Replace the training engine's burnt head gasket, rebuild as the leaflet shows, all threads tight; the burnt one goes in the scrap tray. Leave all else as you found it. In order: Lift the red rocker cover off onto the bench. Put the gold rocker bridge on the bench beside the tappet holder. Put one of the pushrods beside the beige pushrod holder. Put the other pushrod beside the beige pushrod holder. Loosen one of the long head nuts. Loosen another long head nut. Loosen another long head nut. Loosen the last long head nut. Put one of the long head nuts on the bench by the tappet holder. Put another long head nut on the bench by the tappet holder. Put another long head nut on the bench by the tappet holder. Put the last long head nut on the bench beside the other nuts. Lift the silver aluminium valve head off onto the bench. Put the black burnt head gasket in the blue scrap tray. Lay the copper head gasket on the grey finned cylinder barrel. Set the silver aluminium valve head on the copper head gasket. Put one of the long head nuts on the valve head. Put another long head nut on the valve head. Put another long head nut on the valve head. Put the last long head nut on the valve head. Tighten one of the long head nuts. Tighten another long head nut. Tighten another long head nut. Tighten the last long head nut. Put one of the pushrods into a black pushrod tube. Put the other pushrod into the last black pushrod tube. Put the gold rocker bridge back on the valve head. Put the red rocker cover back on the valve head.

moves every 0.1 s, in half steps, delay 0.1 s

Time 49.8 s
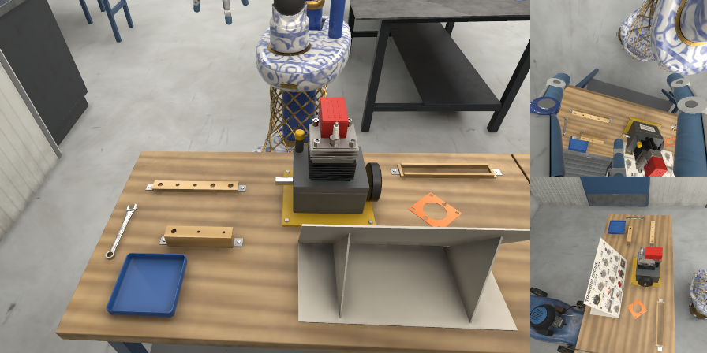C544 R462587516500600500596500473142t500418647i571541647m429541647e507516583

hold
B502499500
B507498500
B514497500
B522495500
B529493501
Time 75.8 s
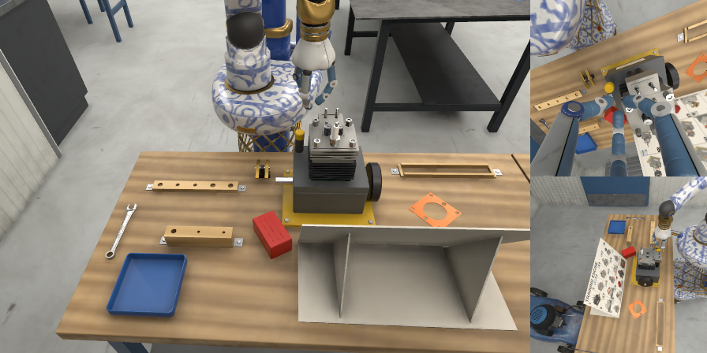C544 R518611431500600500563500422017t500483647i514508646m485508647e483516496

R559500493499462497500
R545504496501470498500
R530506498500480500500
R516504498498490499500
hold
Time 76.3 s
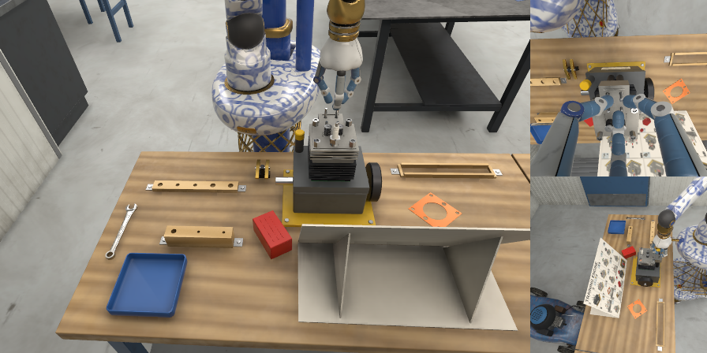C544 R531611429500600500582500443017t500483647i514508646m485508647e486518489

hold
hold
R500506500
R500514500
R499522502502500501500
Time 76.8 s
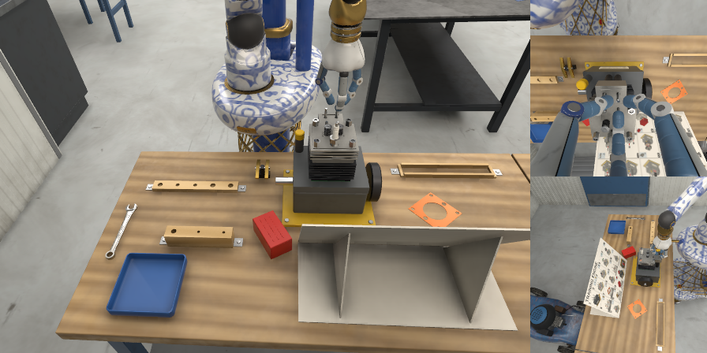C544 R532612429500600500583499445017t500483647i514508646m485508647e486518489

R499524502
R500522500
R500516500
hold
hold
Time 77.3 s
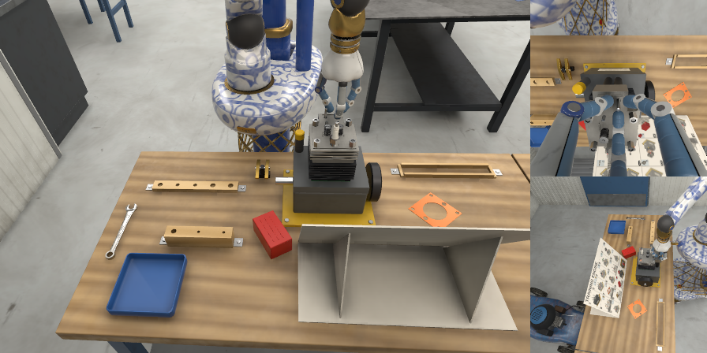C544 R532618430500600500583500445017t500483647i514508646m485508647e487519486

R500500500
Rt500505500i496498500m505498500
hold
Rt500505500i496498500m505497500
Rt500505500i495498500m505497500
Rt500505500i496498500m505497500
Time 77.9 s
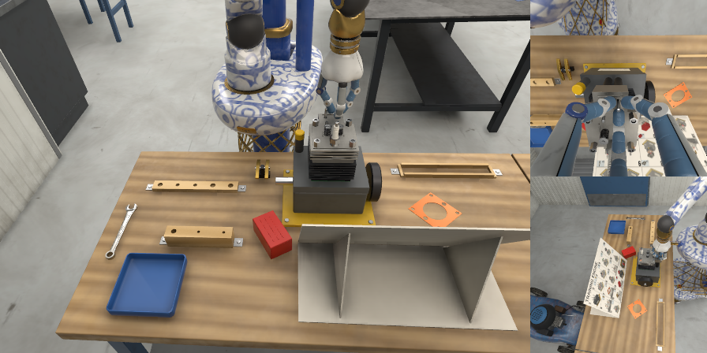C544 R532618429500600500583500445009t500488647i511506647m489506647e487519486

Rt500505500i495497500m505497500
Rt500502499i497498498m503498498
Rt500507496i491494494m509494494
Rt500511493i485491490m515491489
Rt500513492i484491489m517491488
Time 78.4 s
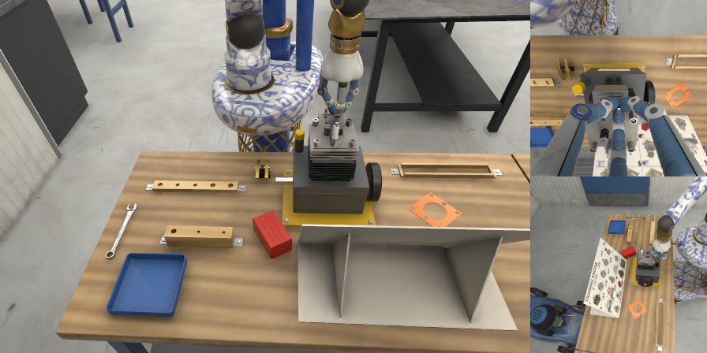C544 R532618429500600500583500445002t500491647i508505647m492504647e487519486

hold
Rm516491489
hold
hold
R500488500
R499474502
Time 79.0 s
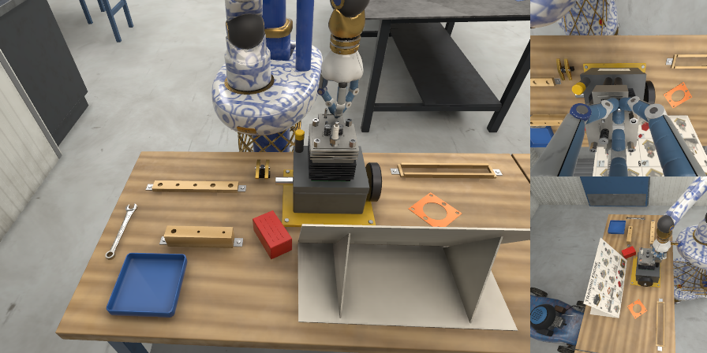C544 R532618429500600500583500445000t500492646i508504646m493504646e487518487

R499452502
R500430500
R501408498500498500500
R500396500
R498402499
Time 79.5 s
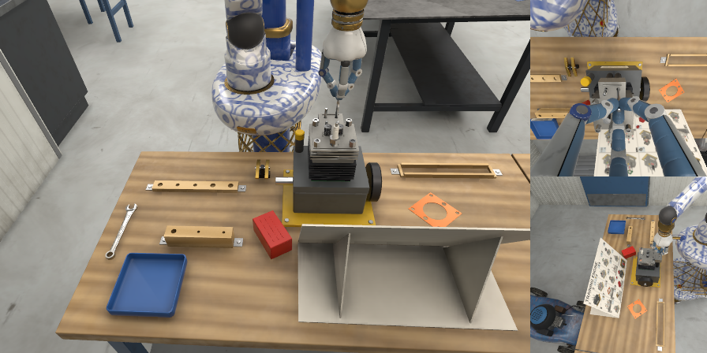C544 R532603430500600500583500445000t500492646i508504646m493504646e485517492

R495416497
R484446487
R469478477
R452510464
R438530452
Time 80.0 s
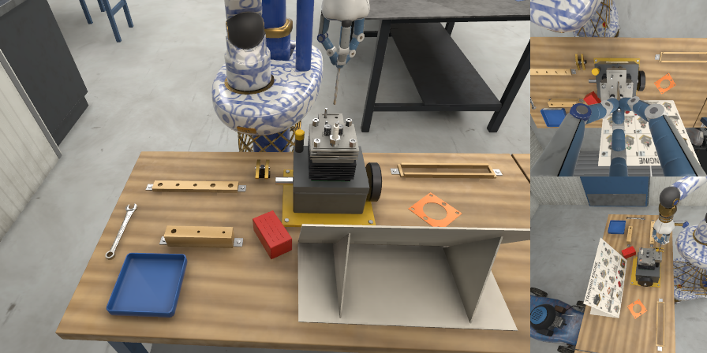C544 R528586426500600500584500445000t500492646i508504646m493504646e484516494

R426542445
R421550441
R420554440
R421558441
R424560445
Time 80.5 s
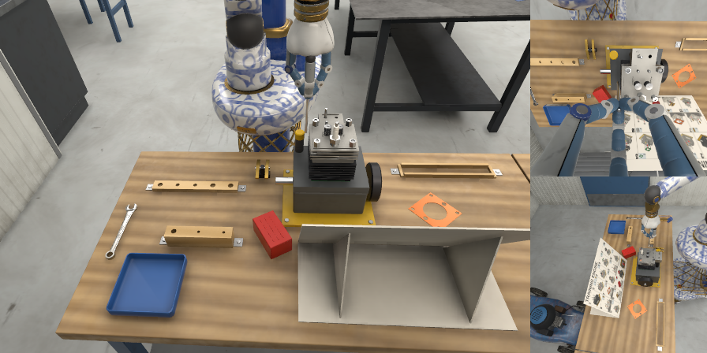C544 R511597413500600501584500445000t500492646i508504646m493504646e482518487

R424562445
R425562443
R425562443
R425562443
R425562443
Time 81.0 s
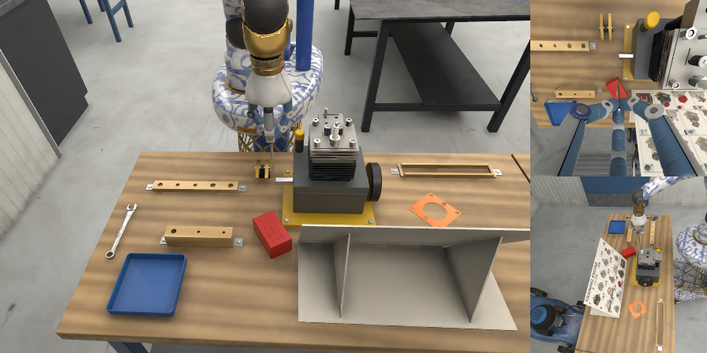C544 R491613399500600501584501445000t500492646i508504646m493504646e477523473

R425562443
R426562445497502501500
R435556450
R444546458
R459532471t500511494i483492489m516492489
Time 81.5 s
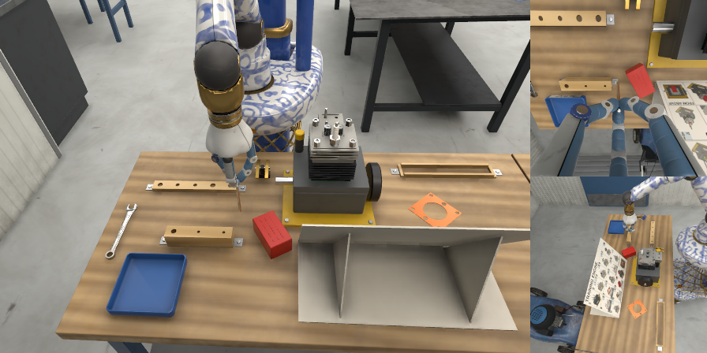C544 R472629385500600501583501445000t500492646i508504646m493504646e470533458

R476520482
R489508491
hold
R500500500
hold
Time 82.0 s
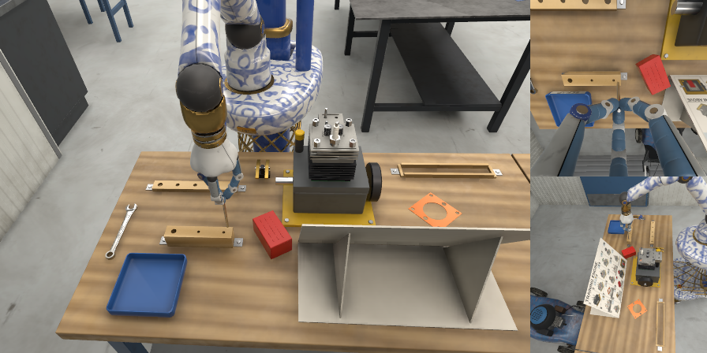C544 R466634380500600501583500445000t500492646i507505646m493504646e468537454

hold
R497502501
R493506500
R493508500
R493508500
R493510500
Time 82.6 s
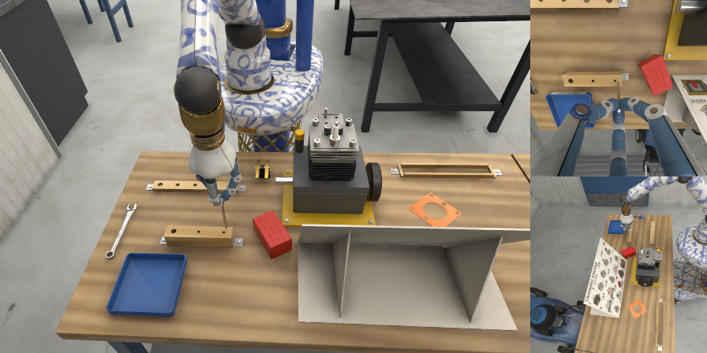C544 R465635380500600501583500445000t500492646i507505646m493504646e467537453

R491510499
R493508500
R494508501
R497508501
R498508499
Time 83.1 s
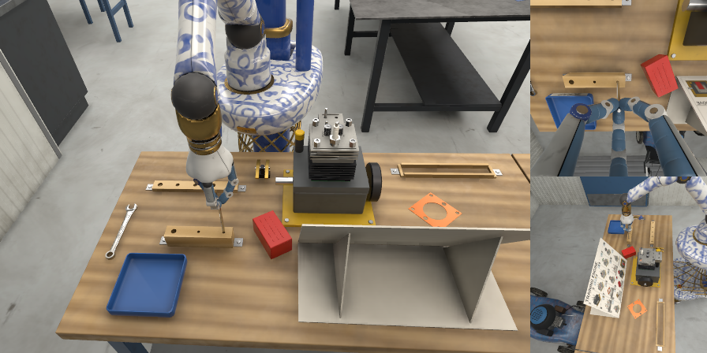C544 R463638380500600501583501445000t500492646i507505646m493504646e466538452

R500508500
R500508500
R500508500
R500506500
hold
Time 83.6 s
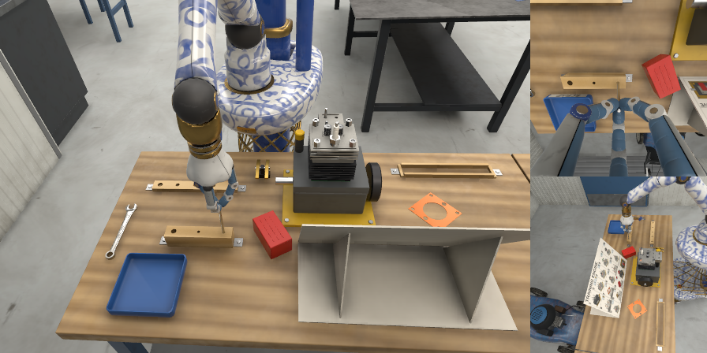C544 R463640380500600500583501445000t500492646i507505646m493504646e466539452

hold
hold
R499506502
R499512502
R499518502
R499522502
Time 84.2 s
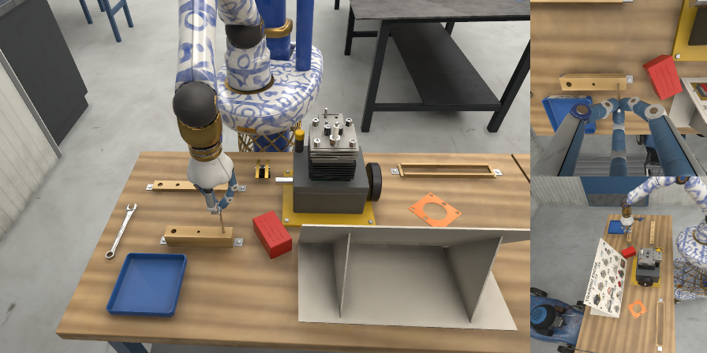C544 R463642380500600501583501445000t500492646i507505646m493504646e466540451

R497522501
R497520501
R500516500
R500512500
R500506500
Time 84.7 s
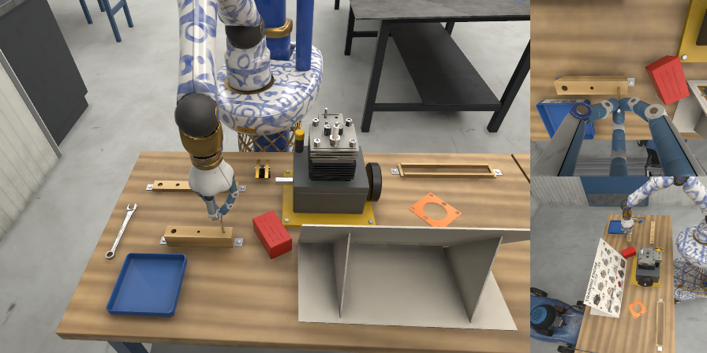C544 R462647380500600501583501445000t500492646i507505646m493504646e465542449

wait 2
Rt500508496i488493492m513494493
Rt500503499i496497498m504498498
Rt500499500i501500500m499500500
Rt500499500i501501500m499500500
Rt500498499i501501499m499501499
Rt500498499i502501499m498501499
Rt500497500i502502500m498502500
Rt500498500m498501500
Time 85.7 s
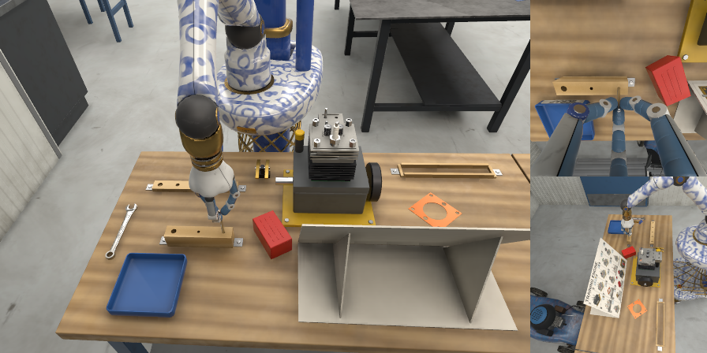C544 R462648380500600501583501445006t500489646i510506646m491505646e465542449

Rm498501500
Rt500499500i501500500
hold
Ri501500500
hold
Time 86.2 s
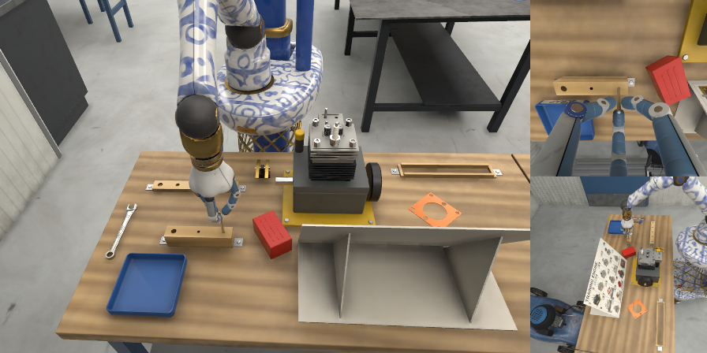C544 R462648380500600501583501445010t500487646i511507646m488507646e465542449

hold
R500488500
R502474501
R506454506
R516440513t500496500i503501500m497502500
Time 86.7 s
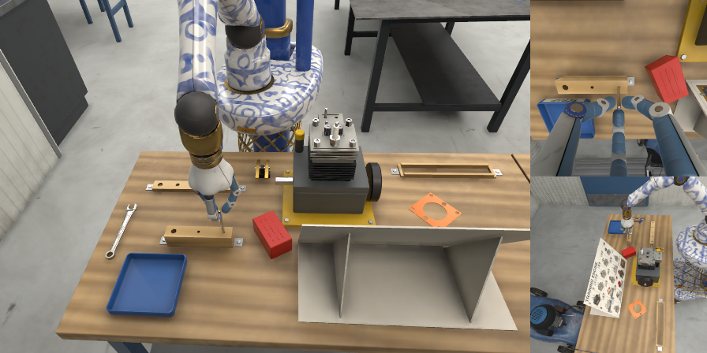C544 R463644380500600500583501445011t500487646i512507646m488507646e466540451

R538440530
R562448548
R578454560
R583456566
R585456568
